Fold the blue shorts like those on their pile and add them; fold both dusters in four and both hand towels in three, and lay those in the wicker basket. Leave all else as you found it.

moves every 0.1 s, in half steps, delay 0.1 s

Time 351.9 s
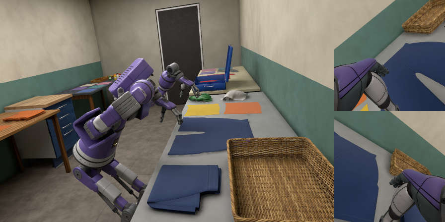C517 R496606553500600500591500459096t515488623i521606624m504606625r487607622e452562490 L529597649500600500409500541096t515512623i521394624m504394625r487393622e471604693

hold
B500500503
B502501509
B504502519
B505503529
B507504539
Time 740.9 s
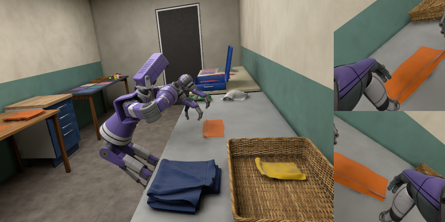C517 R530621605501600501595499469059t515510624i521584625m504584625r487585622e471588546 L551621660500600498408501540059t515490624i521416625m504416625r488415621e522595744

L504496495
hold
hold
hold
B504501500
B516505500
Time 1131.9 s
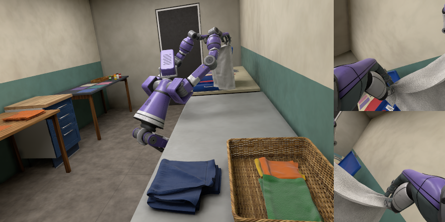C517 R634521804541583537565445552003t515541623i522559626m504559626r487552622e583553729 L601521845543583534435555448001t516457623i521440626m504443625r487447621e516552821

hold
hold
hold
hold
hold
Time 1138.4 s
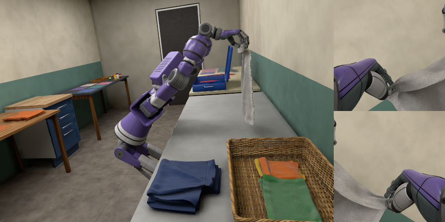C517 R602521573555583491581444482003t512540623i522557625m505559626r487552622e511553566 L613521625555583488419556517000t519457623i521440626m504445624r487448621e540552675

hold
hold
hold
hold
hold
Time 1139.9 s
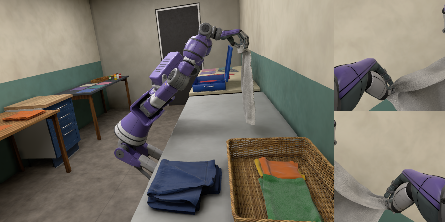C517 R602521573555583491581444482003t512540623i522557625m505559626r487552622e511553566 L613521625555583488419556517000t519457623i521440626m504445624r487448621e540552675

hold
hold
hold
hold
hold
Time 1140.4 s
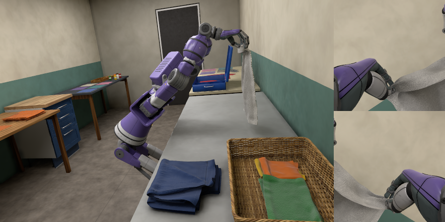C517 R602521573555583491581444482003t512540623i522557625m505559626r487552622e511553566 L613521625555583488419556517000t519457623i521440626m504445624r487448621e540552675

hold
hold
hold
hold
hold
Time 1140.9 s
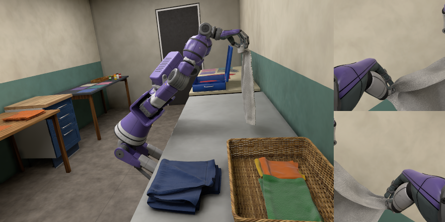C517 R602521573555583491581444482003t512540623i522557625m505559626r487552622e511553566 L613521625555583488419556517000t519457623i521440626m504445624r487448621e540552675

hold
hold
hold
hold
hold
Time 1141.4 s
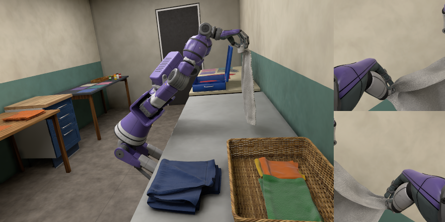C517 R602521573555583491581444482003t512540623i522557625m505559626r487552622e511553566 L613521625555583488419556517000t519457623i521440626m504445624r487448621e540552675

hold
hold
hold
hold
hold
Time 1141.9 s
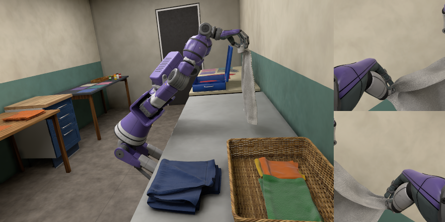C517 R602521573555583491581444482003t512540623i522557625m505559626r487552622e511553566 L613521625555583488419556517000t519457623i521440626m504445624r487448621e540552675

hold
hold
hold
hold
hold
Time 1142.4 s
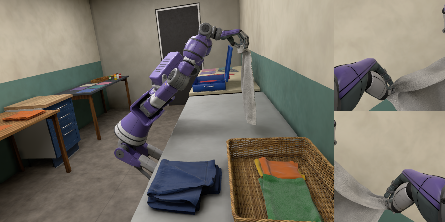C517 R602521573555583491581444482003t512540623i522557625m505559626r487552622e511553566 L613521625555583488419556517000t519457623i521440626m504445624r487448621e540552675

hold
hold
hold
hold
hold
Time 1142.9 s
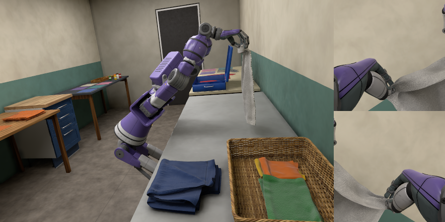C517 R602521573555583491581444482003t512540623i522557625m505559626r487552622e511553566 L613521625555583488419556517000t519457623i521440626m504445624r487448621e540552675

hold
hold
hold
hold
hold
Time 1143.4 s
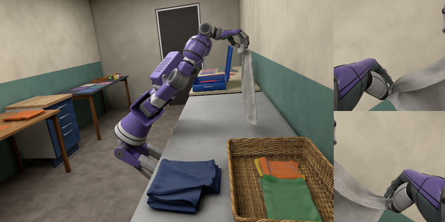C517 R602521573555583491581444482003t512540623i522557625m505559626r487552622e511553566 L613521625555583488419556517000t519457623i521440626m504445624r487448621e540552675

hold
R502502501 L502502501
R504504500 L504504502
R511506501 L510506502
R514510502 L515510505e508502512
R519514502 L519514507e510504518
R523516502499500497500 L523516506499500497500e512506521
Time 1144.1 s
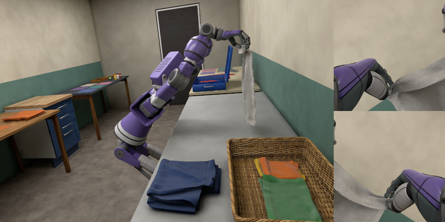C517 R604522574555583491581444482003t512540623i522557625m505559626r487552622e512553566 L615522625555583488419556517000t519457623i521440626m504445624r487448621e541553676

R525518503 L525518507e513508519
R525518503499498497500 L525518507
R523518502 L525516507
R523518502501500498500 L525518507499500497500
R525518503501500498500 L525518507
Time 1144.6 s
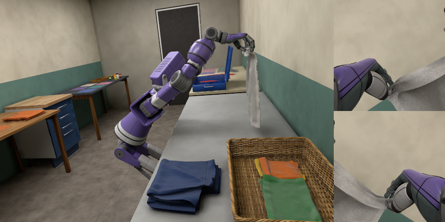C517 R610527574556582491580443483003t512540623i522557625m505560626r487552622e515556567 L621526627556582488420557517000t519457623i521440626m504445624r487448621e544555680

R527518504 L525518507
R525518503499500497500 L525516507
R523516502 L523518506499498497500
R520516500 L521514507e508508510
R517512501 L515512505e506502511
